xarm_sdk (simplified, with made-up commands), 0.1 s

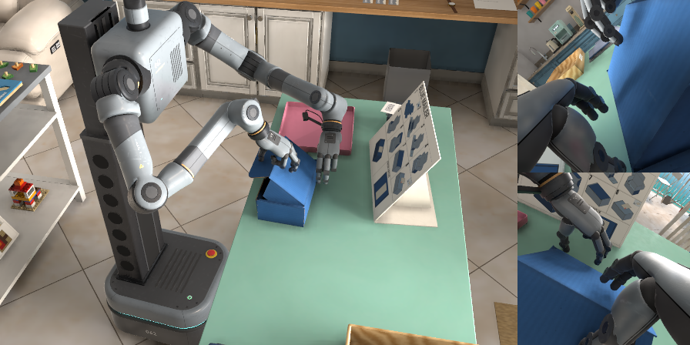R 476 -46 944, -13 17 -98, 99 3 -13, 81, tips 17 -2 123, 28 95 125, 6 95 124, -13 40 67. L 605 37 861, 3 -22 -98, -15 96 -22, 69, tips 17 -4 123, 27 -90 125, 6 -90 125, -13 -41 66. Base. Camera 822 -1305 1985, -24 73 -64, 96 29 -2
right.set_servo_cartesian([475.8, -45.9, 944.4, -172.6, -10.1, 90.3])
right.set_gripper_position(713)
right.move_thumb(17.1, -1.9, 123.4)
right.move_index(28.0, 95.0, 124.9)
right.move_middle(5.6, 95.2, 124.4)
right.move_ring(-13.1, 40.4, 66.6)
left.set_servo_cartesian([605.1, 36.9, 861.2, -167.3, 0.0, -171.1])
left.set_gripper_position(614)
left.move_thumb(16.6, -3.9, 123.3)
left.move_index(27.5, -89.7, 124.5)
left.move_middle(5.6, -89.9, 124.6)
left.move_ring(-13.2, -40.7, 66.2)
base.move(0.0, 0.0, 0.0)

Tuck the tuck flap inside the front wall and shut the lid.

right.set_servo_cartesian([475.7, -45.7, 944.1, -172.6, -10.1, 90.3])
right.set_gripper_position(706)
right.move_thumb(16.9, -1.1, 123.6)
right.move_index(27.9, 94.4, 124.5)
right.move_middle(5.6, 94.6, 124.5)
right.move_ring(-13.2, 40.4, 66.5)
left.set_servo_cartesian([599.6, 36.5, 851.0, -167.3, 0.0, -170.9])
left.set_gripper_position(613)
left.move_thumb(16.7, -3.7, 123.3)
left.move_index(27.6, -89.1, 124.8)
left.move_middle(5.6, -89.3, 124.9)
left.move_ring(-13.2, -40.7, 65.4)
base.move(0.1, 0.0, 0.0)
